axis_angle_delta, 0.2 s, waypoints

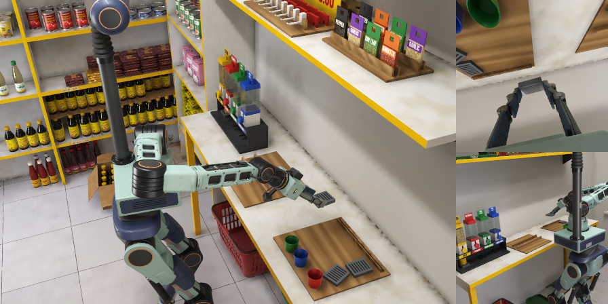R 541 -240 171, 73 16 -66, -21 98 0, 55. Base. Camera -9 -1430 1226, 17 81 -56, 97 -23 -3

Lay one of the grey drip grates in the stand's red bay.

position: -1.2 4.3 3.2; rotation: 0.87 0.48 -0.02 0.5; gripper: 4.7
